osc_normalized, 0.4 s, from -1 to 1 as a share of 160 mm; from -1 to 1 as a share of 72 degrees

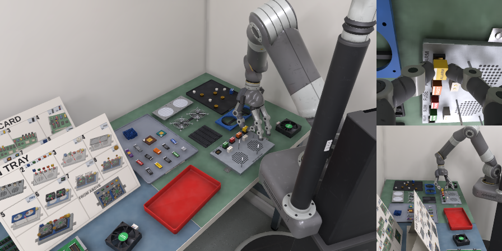R 443 80 49, -18 14 -97, -86 -51 9, 11, tips 0 -17 175, 30 94 176, 0 17 177, -30 95 177. Base. Camera -482 576 885, 75 -19 -63, -27 -96 -3

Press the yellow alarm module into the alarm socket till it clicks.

[0.001, 0.003, -0.057, 0.000, 0.000, 0.000, 0.99, 0.000, 0.000, 0.000, 0.000, 0.000, 0.000, 0.000, 0.000, 0.000, 0.000, 0.000, 0.000, 0.000, 0.000, 0.000]
